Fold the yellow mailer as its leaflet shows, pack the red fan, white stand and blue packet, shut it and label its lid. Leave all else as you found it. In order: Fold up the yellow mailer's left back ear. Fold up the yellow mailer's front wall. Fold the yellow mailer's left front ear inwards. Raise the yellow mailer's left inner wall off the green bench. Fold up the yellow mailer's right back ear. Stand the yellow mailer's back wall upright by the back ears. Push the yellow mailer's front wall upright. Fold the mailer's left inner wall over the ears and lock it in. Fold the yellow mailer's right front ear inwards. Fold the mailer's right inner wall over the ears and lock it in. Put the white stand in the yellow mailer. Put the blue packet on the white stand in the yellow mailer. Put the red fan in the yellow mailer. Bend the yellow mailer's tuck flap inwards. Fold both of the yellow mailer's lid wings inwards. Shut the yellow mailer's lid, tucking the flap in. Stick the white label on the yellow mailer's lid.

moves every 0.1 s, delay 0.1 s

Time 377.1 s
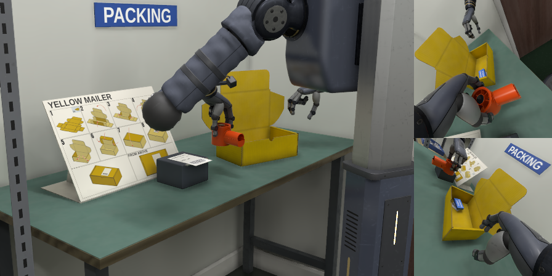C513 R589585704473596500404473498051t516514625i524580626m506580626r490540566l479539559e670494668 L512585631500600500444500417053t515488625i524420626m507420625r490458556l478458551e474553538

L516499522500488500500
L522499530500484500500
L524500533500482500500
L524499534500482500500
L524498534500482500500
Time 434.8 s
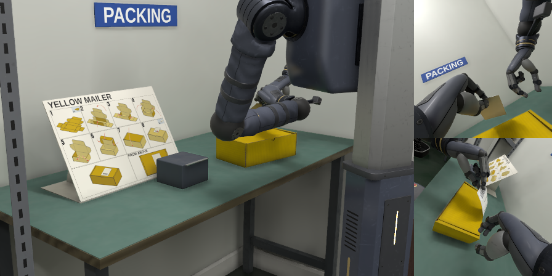C513 R568584715497600498413497451026t515527624i524567625m506567625r490540566l478539559e635508674 L552573683469556577537582456000t515459624i517447626m506456567r490458559l479459554e515569581

L500500499
hold
L500501499500501500500
L500507498500504500500
L500514497500506500500
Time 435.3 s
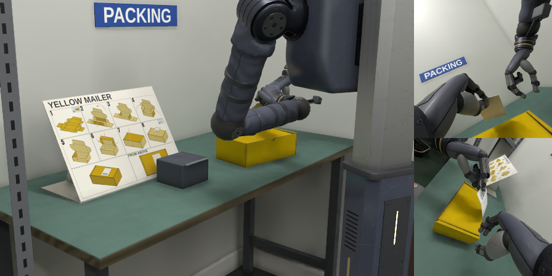C513 R568584715497600498413497451026t515527624i524567625m506567625r490540566l478539559e635508674 L552574683472556578536582455000t515459624i517447626m506456567r490458559l479459554e514569580

L500516497500505500500
R499500498 L501517497t501495499i500505498
R494501492 L504517495
R487502485 L507516493500499500500
R478503476 L508516491
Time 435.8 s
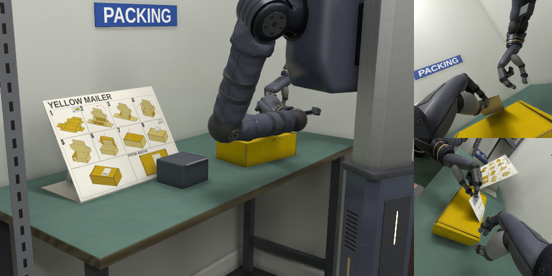C513 R565585711497600498413497451026t515527624i524567625m506567625r490540566l478539559e636507675 L554583681474556579534582453000t515459624i516447625m506456567r490458559l479459554e514571577

R473504470 L507517491500499500500
R472506469 L506517492500499500500
R474508471 L505516493500499500500
R477511476 L505515495500499500500e505501500
R480512481 L504513496
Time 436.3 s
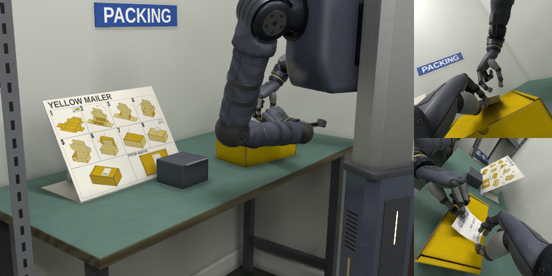C513 R550590695497600499413497451026t515527624i524567625m506567625r490540566l478539559e632507675 L557593677473555579535582454000t515459624i516447625m506456567r490458559l479459554e518572575

R483512485 L502508498
R487511488
R493507493
hold
hold
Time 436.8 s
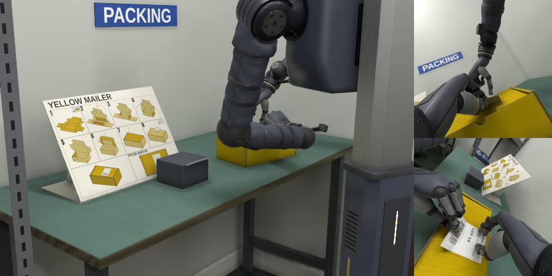C513 R546593691497600498413497451026t515527624i524567625m506567625r490540566l478539559e628509674 L558594676473555579535582454000t515459624i516447625m506456567r490458559l479459554e519573575

hold
hold
R500499500
hold
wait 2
L500500500500497500500
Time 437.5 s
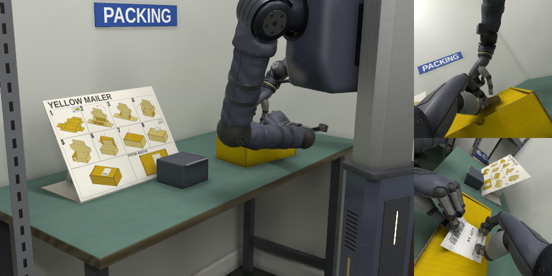C513 R546593691497600498413497451026t515527624i524567625m506567625r490540566l478539559e628509674 L558594676473555579535582454000t515459624i516447625m506456567r490458559l479459554e519573575

L501500499500494500500
L503499499500493500500
L502500499500493500500
hold
hold
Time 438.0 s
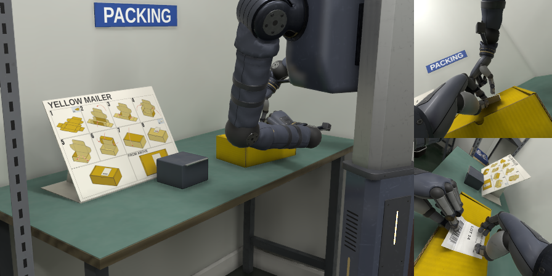C513 R546593691497600498413497451026t515527624i524567625m506567625r490540566l478539559e628509674 L558594676465555575539582458000t515459624i516447625m506456567r490458559l479459554e525573576

hold
hold
R501505500
R501511500
R500513500
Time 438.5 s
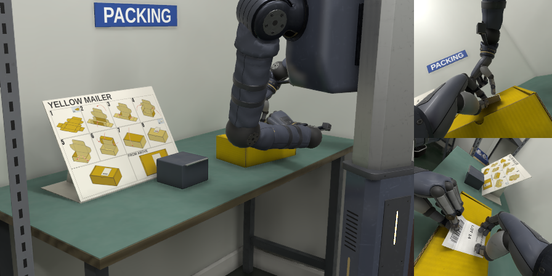C513 R546595691497600498413497451026t515527624i524567625m506567625r490540566l478539559e628511674 L558594676465555575539582458000t515459624i516447625m506456567r490458559l479459554e525573576

R499510499
R500507499
hold
hold
Lt501496499i501504499
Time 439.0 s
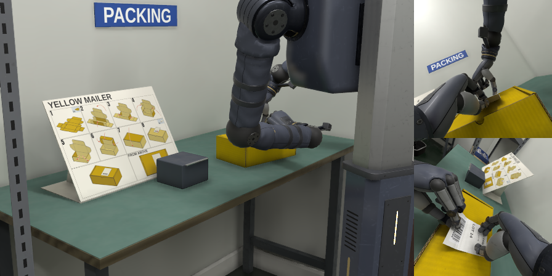C513 R546597691497600499413497452026t515526624i524567625m506567625r490540566l478539559e627512673 L558594676465555576539582458000t515459624i516447625m506456567r490458559l479459554e525573576

Lt500499500i500501500
Lt500501500i500499500
Lt500502500i500498500
Rt499500500 Lt500504500i499497500
Rt499500501 Lt500505500i499495500
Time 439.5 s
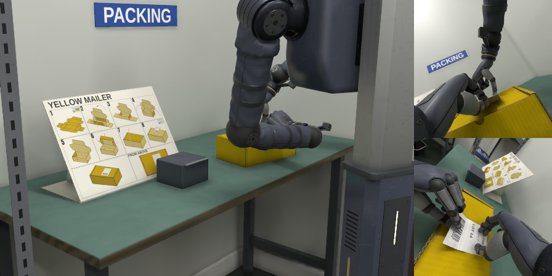C513 R546597691497600499413497452026t515526624i524567625m506567625r490540566l478539559e627512673 L558594675465555576539582458000t515462625i516444626m506456567r490458559l479459554e525573576

Lt500509500i499493500m500500502r500500502l500500502
Lt500509500r500500503l500500503
Lt500507499m500500502r499499503
Lt500504499m500500502r500500502
Rt498500500 Lm500500502r500500502l500500502
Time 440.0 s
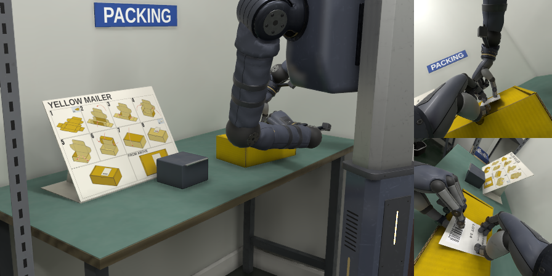C513 R546596691497600499413497452026t516526625i524567625m506567625r490540566l478539559e627512673 L558594676465555576539582458008t515471624i515438626m506456569r490458563l479460557e525573576

Lm500500502
Lt500500501m500500502r500500502
Lm500500502r500501501l500501501
Lt500498501m500500502
Lt500497500m500500502r500501501
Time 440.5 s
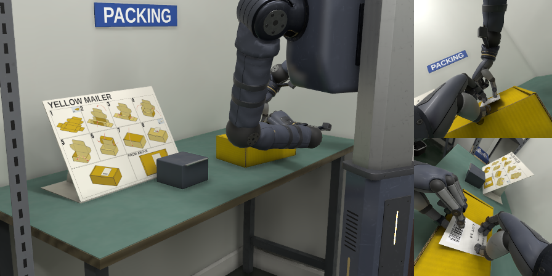C513 R546596691497600499413497452026t515526625i524567625m506567625r490540566l478539559e627512673 L558594675465555576539582458009t515471625i515438626m506456573r490459565l478460559e525573576

Rt498499500 Lm500500502
L499501502
L499501503
L499501503
hold
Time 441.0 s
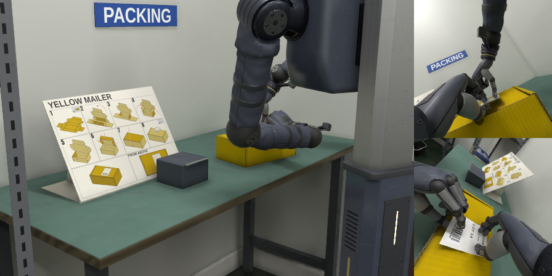C513 R546597691497600499413497452026t515526624i524567625m506567625r490540566l478539559e627512673 L558594676465555576539582458007t515469625i515438626m506456574r490459566l478461559e525573576

hold
L501500499
L503500496
L505500494
L506499493
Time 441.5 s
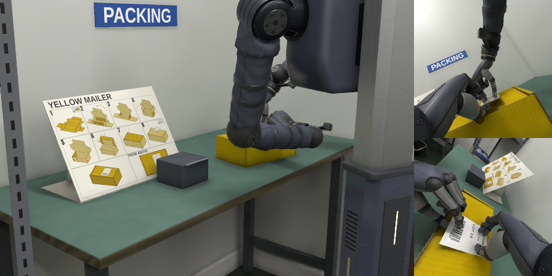C513 R546597691497600499413497452026t515526624i524567625m506567625r490540566l478539559e627512673 L559594674465555576539582458007t515469625i515438626m506456574r490459566l478461559e526573575

L507499492
Rt499500500 L508498491
L510494488
L510491487
L506494492
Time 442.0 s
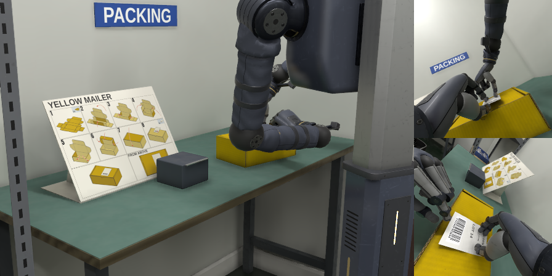C513 R546597691497600499413497452026t515526624i524567625m506567625r490540566l478539559e627512673 L564591668465555576539582458007t515469625i515438626m506456574r490459566l478461559e527575572

hold
hold
hold
R500499500 L496494490t500507500i500492500
R499492501 L491488479t500516500i500484500e484502487
R494491506 L484483470t500521500i500478500e476502481
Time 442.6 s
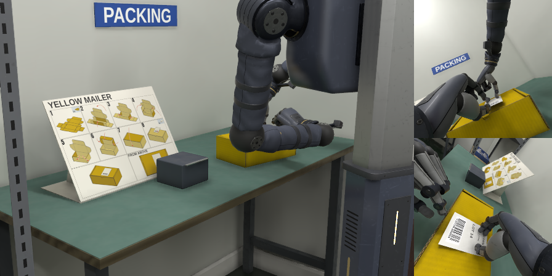C513 R546596691498600499413497451026t514526624i524567625m506567625r490540566l478539559e627511674 L564589664465556575539582458013t515473625i515433626m506456574r490460566l478461559e524576569

R490497510t501500500 L479479465t500516500e472501477
R492507508 L476478463e470500474
R496514505 L476479466e472498476
R499511502 L481484473e478497481
R501506500 L488489481
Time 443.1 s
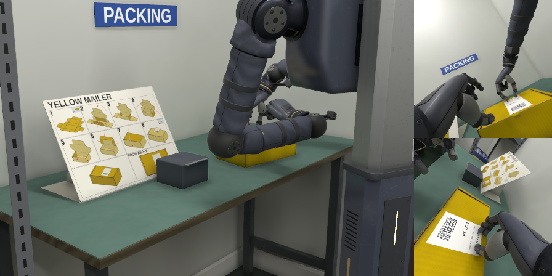C513 R543596695497600498413497452026t517526624i524567625m506567625r490540566l478539559e622514672 L552578646465556575539582458042t515492625i515414626m506456574r490460566l478461559e509575556

R501500500t498500500 L493495492
R502493498 L497499499
R512492485 L499500501500499500500
R523496472
R520506476
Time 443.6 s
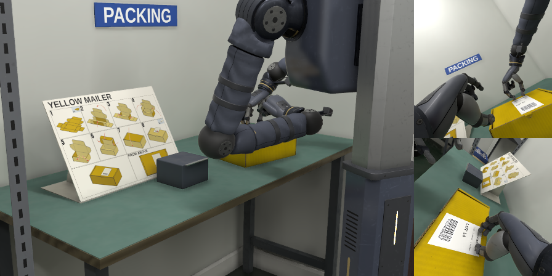C513 R548595689497600499413497451026t515526624i524567625m506567625r490540566l478539559e631509674 L550576643465556575540582458042t515492625i515414626m506456574r490460566l478461559e507575554

R509513489
R501511497
R500505500
R500498500
R502492499
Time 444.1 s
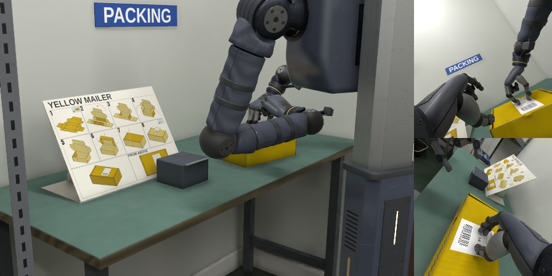C513 R550597686497600499413497452027t515526624i524567625m506567625r490540566l478539559e633509674 L550575642465556575540582458042t515492625i515414626m506456574r490460566l478461559e507575554

R507491493
R512497485
R510506487
R505512494
R501511499
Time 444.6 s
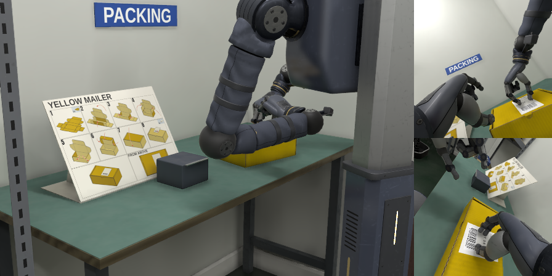C513 R554597681497600499413497451026t515526624i524567625m506567625r490540566l478539559e638508674 L550575642465555575540582458042t515492625i515414626m506456574r490460566l478461559e507575554

R499504500
R500497500
R501491499
R506491492
R512497485
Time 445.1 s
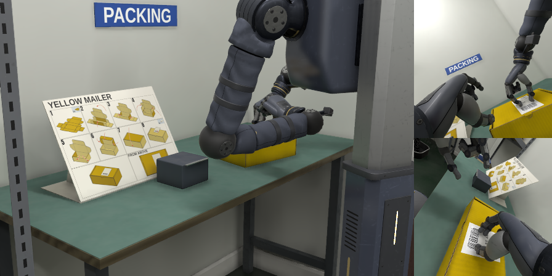C513 R555595680497600499413497451026t515526624i524567625m506567625r490540566l478539559e640505675 L550576643465556575540582458042t515492625i515414626m506456574r490460566l478461559e507575554

R510507488
R504512495
R501511498
R500503500
R500494499
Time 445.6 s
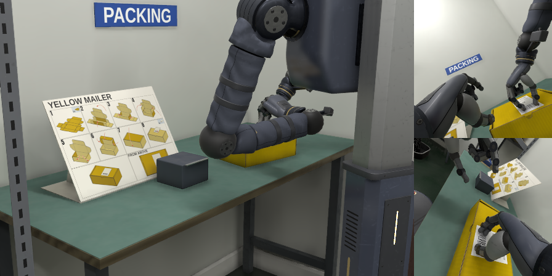C513 R558597677497600499413497452027t515526624i524567625m506567625r490540566l478539559e642506674 L550575642465556575540582458042t515492625i515414626m506456574r490460566l478461559e507575554

R500486500
R500487500
hold
hold
R500500501
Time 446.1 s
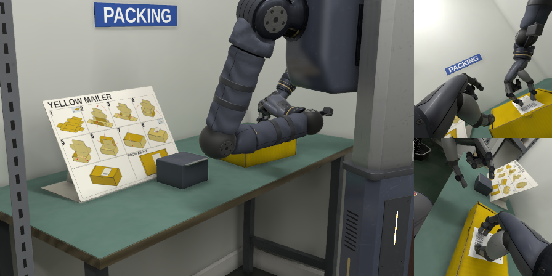C513 R558593676497600499413497451026t515526624i524567625m506567625r490540566l478539559e643503675 L550575642465556575540582458042t515492625i515414626m506456574r490460566l478461559e507575554

hold
hold
L501500499
L501499498
L501499499
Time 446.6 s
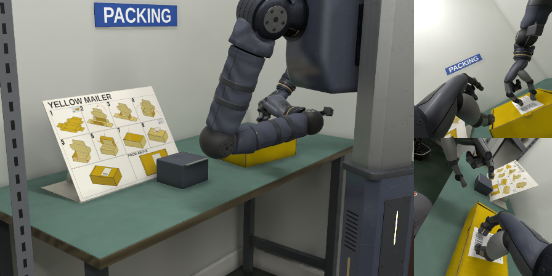C513 R558593677497600498413497451026t515526624i524567625m506567625r490540566l478539559e643503675 L550575642465556575540582458042t515492625i515414626m506456574r490460566l478461559e507575554

hold
hold
hold
R504486503t500492500i500508500m500509500
R510472506t500483500i500517500m500517500e512478500
R521465510t500484500i500516500m500516500
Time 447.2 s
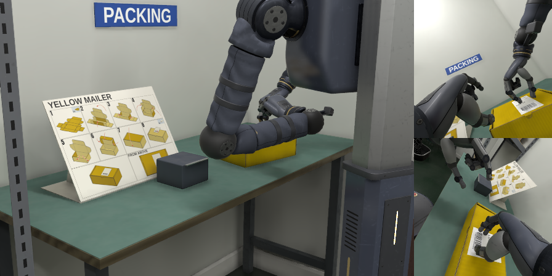C513 R561585678497600499413497451050t515515624i524580625m506580625r490540566l478539559e646499675 L550575642465556575540582458042t515492625i515414626m506456574r490460566l478461559e507575554

R530464511
R536464513
R536466513
R529473510
R520481507
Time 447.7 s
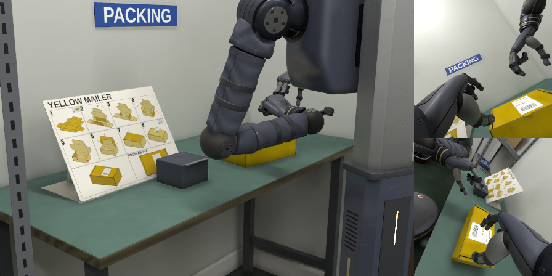C513 R577569684496600499413496451062t515508624i524585625m506585625r490540566l478539559e663489670 L550575642465556575540582458042t515492625i515414626m506456574r490460566l478461559e507575554

R509490504
R502497501
R500500500
R500500500
hold
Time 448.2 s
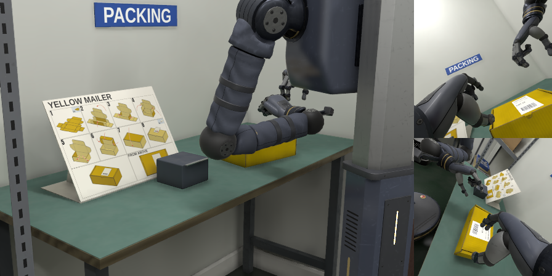C513 R580567685497600498413497451062t515508624i524585625m506585625r490540566l478539559e665488669 L550575642465556575540582458042t515492625i515414626m506456574r490460566l478461559e507575554

hold
hold
hold
hold
hold
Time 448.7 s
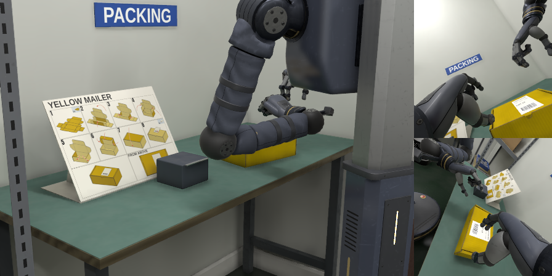C513 R580566685497600498413497451062t515508624i524585625m506585625r490540566l478539559e665488669 L550575642465556575540582458042t515492625i515414626m506456574r490460566l478461559e507575554

hold
hold
hold
hold
hold
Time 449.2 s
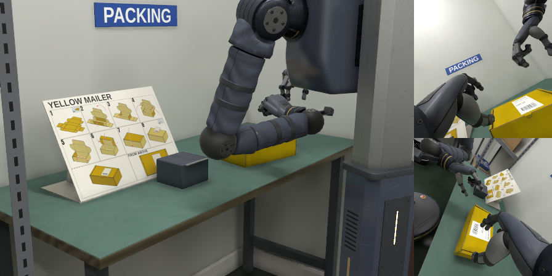C513 R580566685497600498413497451062t515508624i524585625m506585625r490540566l478539559e665488669 L550575642465556575540582458042t515492625i515414626m506456574r490460566l478461559e507575554

done
